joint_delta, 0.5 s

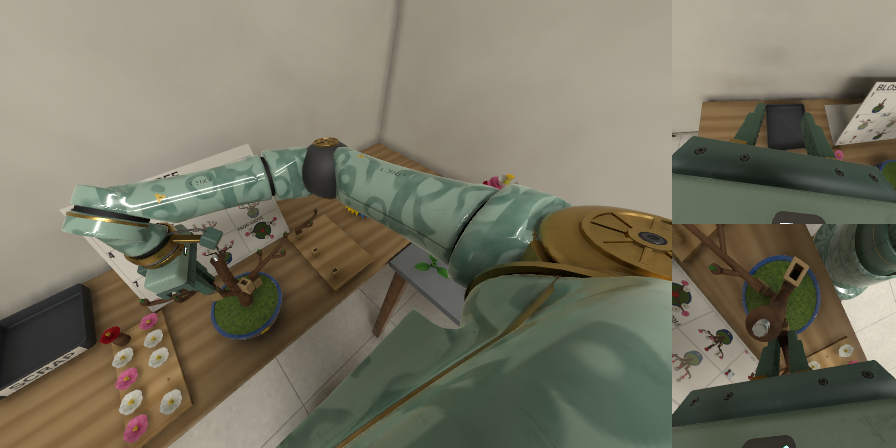R joints 88 5 -85 83 -143 124 144, 466 12 180, -4 -12 -99, -94 34 0, 13. L joints 74 62 -43 79 -123 75 -27, 656 454 344, 72 -19 -67, -26 -97 0, 50. Torso joints 298. Base. Head -40 48. Camera 142 -50 592, 51 -43 -75, -64 -77 0

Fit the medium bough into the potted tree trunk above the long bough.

R493500498497496493502487 L500500500499500500500500 B500500500
